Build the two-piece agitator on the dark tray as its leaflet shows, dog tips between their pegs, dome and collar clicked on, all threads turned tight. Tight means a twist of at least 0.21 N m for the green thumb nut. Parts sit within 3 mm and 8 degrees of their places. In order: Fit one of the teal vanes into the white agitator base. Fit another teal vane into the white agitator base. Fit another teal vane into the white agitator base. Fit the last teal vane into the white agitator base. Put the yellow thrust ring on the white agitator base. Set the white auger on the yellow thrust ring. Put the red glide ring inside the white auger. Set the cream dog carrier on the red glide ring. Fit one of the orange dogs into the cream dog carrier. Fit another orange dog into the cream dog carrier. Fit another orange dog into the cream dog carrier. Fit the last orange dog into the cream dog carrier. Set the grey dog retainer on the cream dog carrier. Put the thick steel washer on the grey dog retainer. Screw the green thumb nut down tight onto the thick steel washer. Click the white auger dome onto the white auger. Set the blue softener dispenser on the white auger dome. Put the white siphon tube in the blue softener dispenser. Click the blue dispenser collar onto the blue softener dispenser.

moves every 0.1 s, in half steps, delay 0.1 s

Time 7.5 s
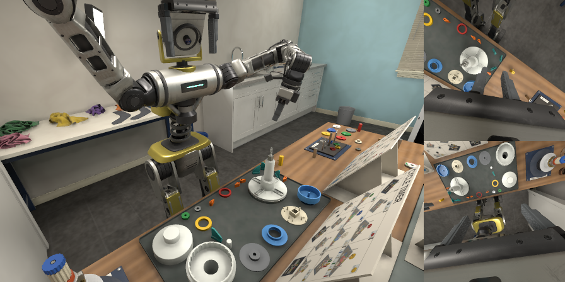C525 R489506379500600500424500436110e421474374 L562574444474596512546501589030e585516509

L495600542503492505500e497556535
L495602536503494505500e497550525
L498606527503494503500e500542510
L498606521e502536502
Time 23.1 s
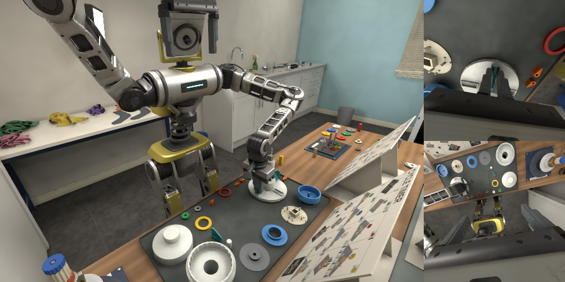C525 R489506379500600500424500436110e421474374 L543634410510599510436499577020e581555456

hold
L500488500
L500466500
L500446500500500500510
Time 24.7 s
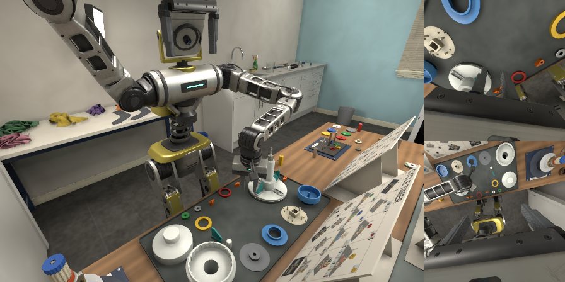C525 R489506379500600500424500436110e421474374 L529620394503599514403500525030e573552442

L471502467498464500500
L471502467500464500500
L470502465500462500500
L470502465500462500500
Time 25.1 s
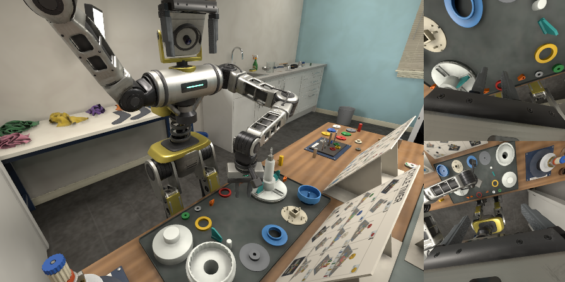C525 R489506379500600500424500436110e421474374 L522621387499599514400500497030e567555437

L471502467500462500500
L471502467500462500500
L470502465498462500500
L470502465498464500500
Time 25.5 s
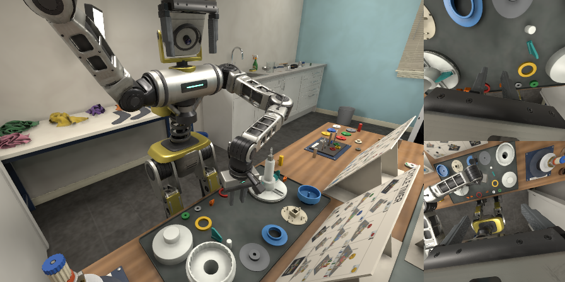C525 R489506379500600500424500436110e421474374 L516621380495599514405500468030e560556431

L471502467500464500500
L470502465500462500500
L470502465500462500500
L471502467500462500500
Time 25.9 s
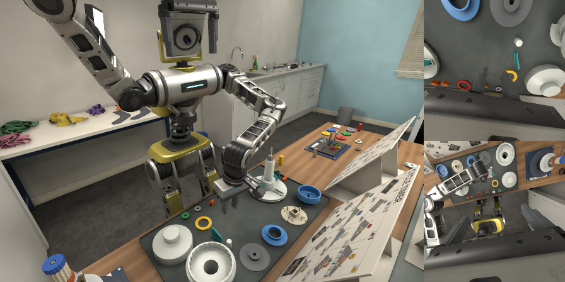C525 R489506379500600500424500436110e421474374 L509621372492599512418500443030e553558427

L471502467500462500500
L470504465498464498500
L471504467498464498500
L478514474500470500500
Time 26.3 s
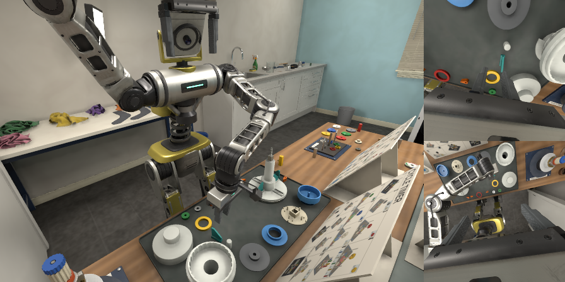C525 R489506379500600500424500436110e421474374 L503622365489599509437500422030e545558423

L486528483500482500500
L492530490500490500500
L497516497
hold
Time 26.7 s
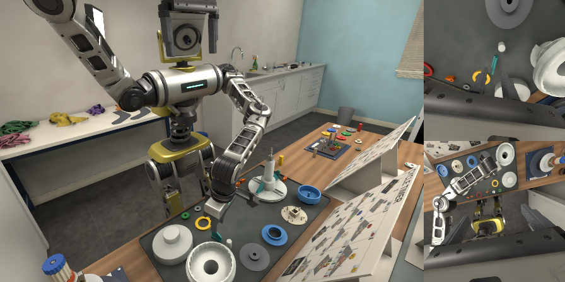C525 R489506379500600500424500436110e421474374 L500627362488599508448501414030e538560421

hold
hold
L504516499498504500500
L506532499498506500500
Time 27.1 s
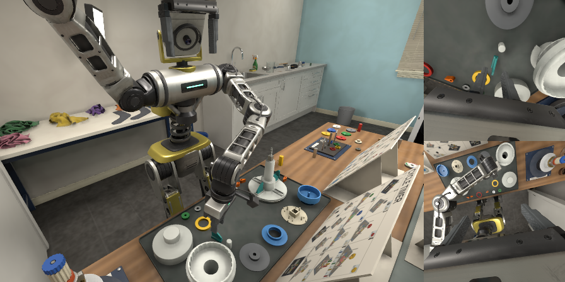C525 R489506379500600500424500436110e421474374 L500627362488599508448500415030e538560421

L504538499498504500500
L500536498
L500534500
L500532500
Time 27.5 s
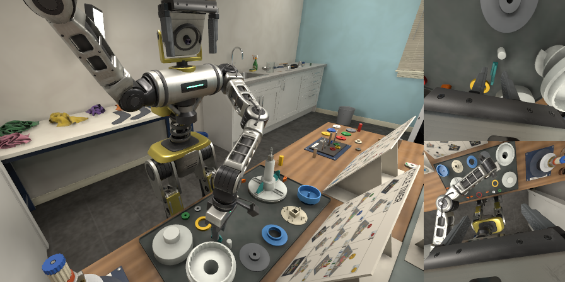C525 R489506379500600500424500436110e421474374 L501636362488599507446499416030e536564422

L500520500
hold
hold
L500498500500500500470
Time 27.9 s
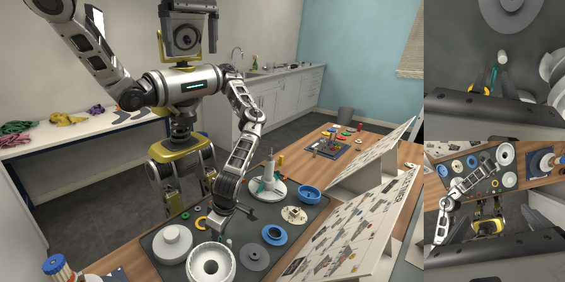C525 R489506379500600500424500436110e421474374 L501639362488599507446499416030e534565422

hold
hold
hold
L500496500
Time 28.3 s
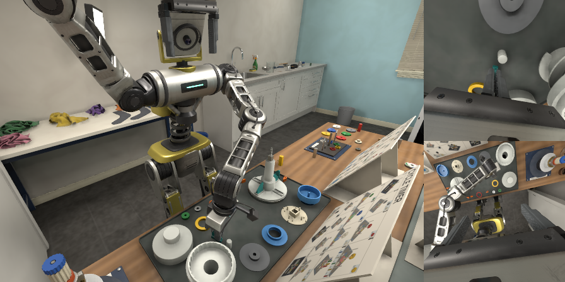C525 R489506379500600500424500436110e421474374 L501639362488599507446499416004e535565422

L500478500
L505456503500502500500
L527444521500504500500
L553444538500508500500
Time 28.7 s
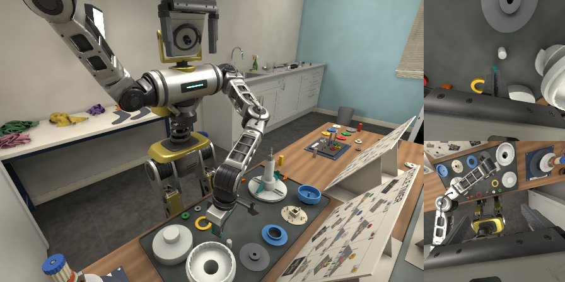C525 R489506379500600500424500436110e421474374 L501632362488599507445499417004e537563422

L575458554502510500500
L583474564502512500500
L588484567502512502500
L590484569502512502500
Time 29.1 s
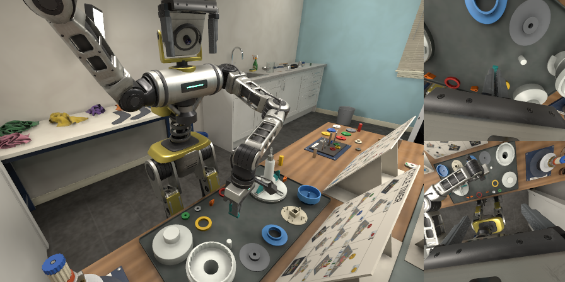C525 R489506379500600500424500436110e421474374 L515625372489599507440499420004e557559430

L590484569502512500500
L588484567500512500500
L588484567500512500500
L588484567502512500500
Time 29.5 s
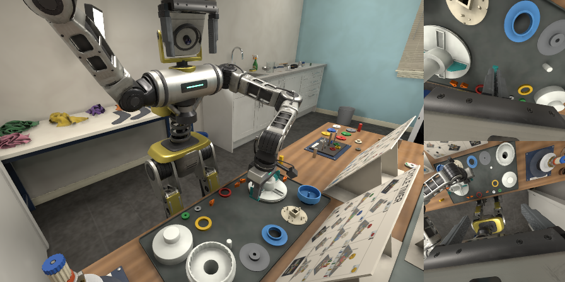C525 R489506379500600500424500436110e421474374 L537621389489599508432499427004e574557446

L587484565502514500500
L587486563502512500500
L580498559502510500500
L566514549500510500500
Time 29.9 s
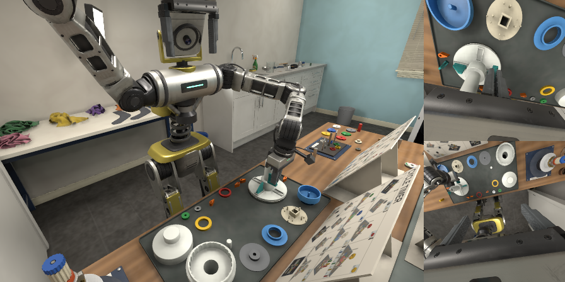C525 R489506379500600500424500436110e421474374 L556618403490599510426499433004e584553463

L537534529
L512546510
L502548500
L500542500
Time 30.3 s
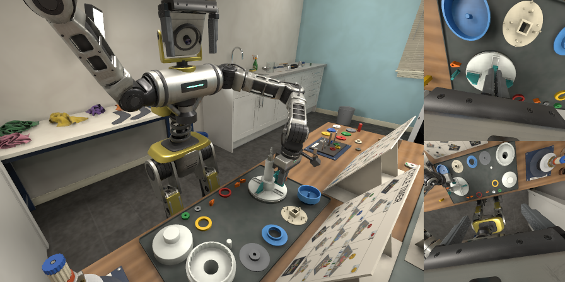C525 R489506379500600500424500436110e421474374 L563625408491599510423499436004e586554471

L498526500
hold
L500500498
hold
hold
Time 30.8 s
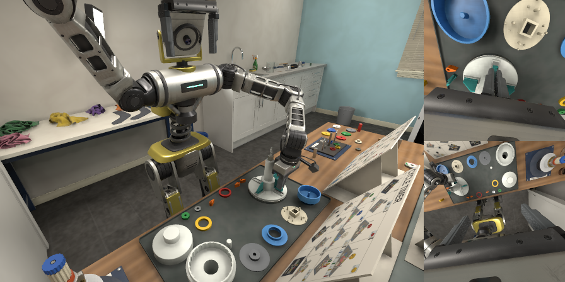C525 R489506379500600500424500436110e421474374 L563630408491599510423499436004e586557470

L502506498502500500500
L503512495
L501514496
L502512498
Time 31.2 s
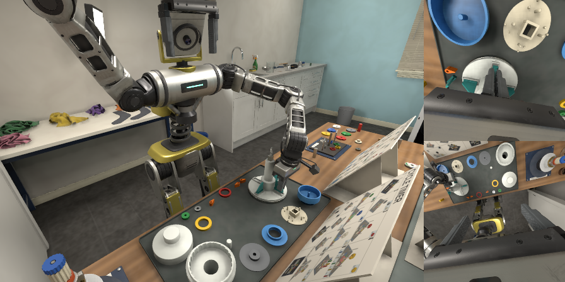C525 R489506379500600500424500436110e421474374 L563631408491599511423500436004e585557469

L500512500
L500514500
hold
hold
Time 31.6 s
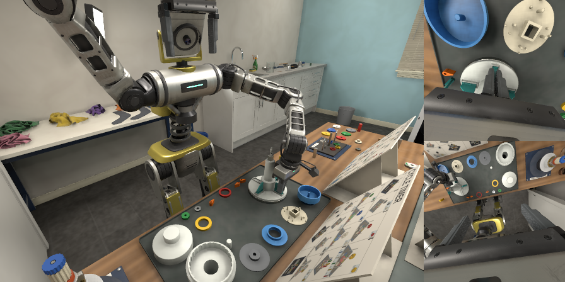C525 R489506379500600500424500436110e421474374 L563634408491599511423500436004e585559469

L500502500500500500500
hold
L500502500500500500516
hold
hold
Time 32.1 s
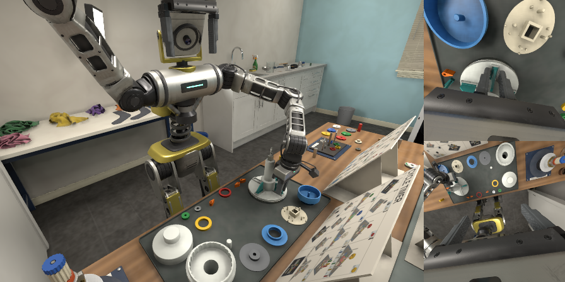C525 R489506379500600500424500436110e421474374 L563634407491599511423500436020e584559469

hold
L500496500
L500476500
L500454500500500500510
L500440500
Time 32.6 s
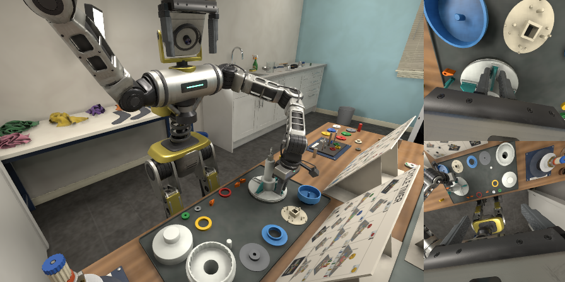C525 R489506379500600500424500436110e421474374 L563632408491599511423500436020e585558469

L502432500500502500500
L505424503500512502500
L509424506500522502500
L514450507500530500500
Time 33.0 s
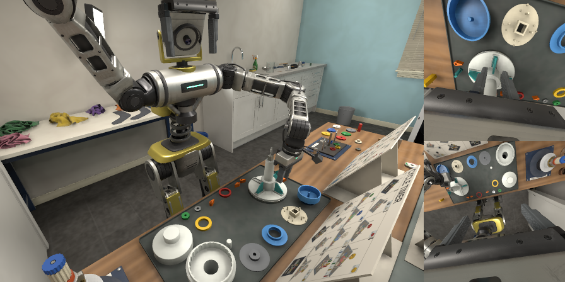C525 R489506379500600500424500436110e421474374 L563618408491599511421500439030e587552470

L516480509500536500500
L518496508502538500500
L518502508502538500500
L516504509500538500500
